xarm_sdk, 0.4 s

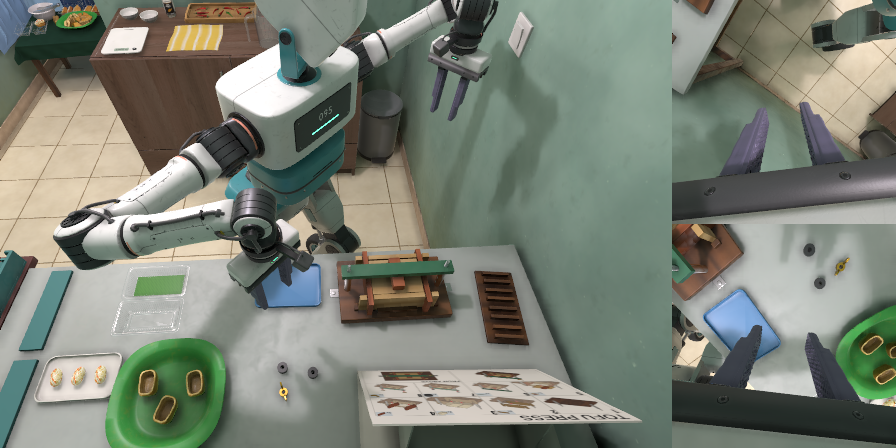R 325 -368 1008, -1 1 -100, 0 -100 -1, 56. L 340 240 1111, 0 0 -100, -100 2 0, 41. Base. Camera 635 -567 1712, -37 47 -80, 77 64 2
right.set_servo_cartesian([325.5, -368.2, 1007.7, -179.6, 0.4, -0.3])
right.set_gripper_position(374)
left.set_servo_cartesian([340.2, 239.6, 1111.2, -179.9, 0.0, -91.1])
left.set_gripper_position(273)
base.move(0.0, 0.0, 0.0)

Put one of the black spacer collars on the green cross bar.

right.set_servo_cartesian([363.3, -409.6, 920.4, -180.0, -0.2, -0.3])
right.set_gripper_position(228)
left.set_servo_cartesian([340.2, 239.5, 1111.2, -180.0, 0.1, -91.1])
